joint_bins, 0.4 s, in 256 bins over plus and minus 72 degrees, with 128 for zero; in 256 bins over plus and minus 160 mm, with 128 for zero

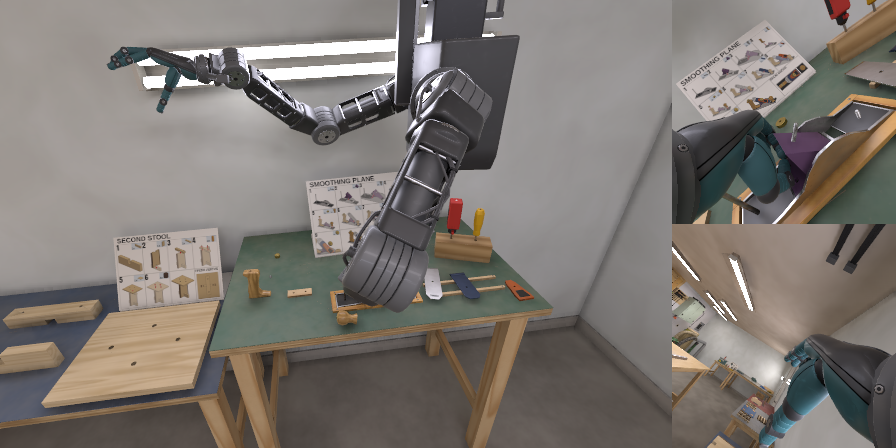R joints 67 -2 -43 78 1 -45 37, 720 127 648, 75 34 -57, 52 24 82, 96, tips 15 -12 123, 21 106 124, 4 106 125, -13 107 122. L joints 38 53 -106 109 80 -10 -55, 205 81 20, -1 -21 -98, 2 98 -21, 0, tips 18 -36 106, 19 -54 108, 7 -44 68, -10 -41 61. Torso joints 598. Base. Camera 188 849 680, 11 -87 -47, -99 -10 -5

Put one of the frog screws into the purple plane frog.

128 128 128 128 128 128 128 255 128 128 128 128 128 128 128 128 128 128 128 128 128 127 128 127 129 128 127 1 127 128 128 128 128 128 128 128 128 128 128 128 128 128 128 128
